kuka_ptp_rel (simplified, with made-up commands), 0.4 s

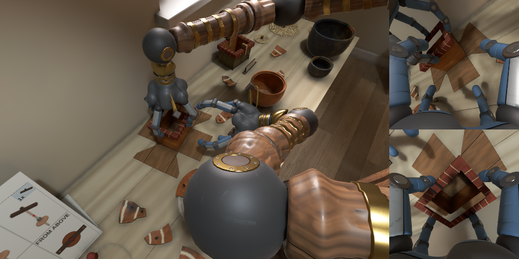R joints 24 64 -79 79 62 -94 61, 761 -72 127, 0 0 -100, 99 -17 0, 110, tips 0 -65 178, 78 0 179, 0 64 179, -79 0 179. L joints 8 81 -130 117 7 -91 -143, 617 -87 121, 84 -14 -52, -15 -99 1, 146, tips 0 83 179, 82 0 179, 0 -82 179, -83 0 179. Torso joints 411. Base. Camera 546 334 720, 17 -53 -83, -96 -29 -2

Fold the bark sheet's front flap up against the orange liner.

R: PTP_REL {A1 -0.06, A2 0.00, A3 0.02, A4 -0.09, A5 -0.01, A6 0.03, A7 -0.03}
R: GRIP(94.6)
L: PTP_REL {A1 -0.45, A2 0.03, A3 -0.44, A4 -1.53, A5 -0.10, A6 1.08, A7 -0.60}
L: GRIP(146.0)
